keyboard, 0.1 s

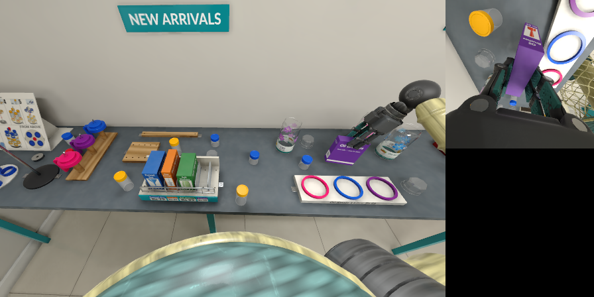R 539 502 504, -31 95 8, -22 1 -98, 33. Base. Camera 683, -1 73 68, 100 1 0

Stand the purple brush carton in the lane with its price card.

> a17 r14 s2 e2 x2
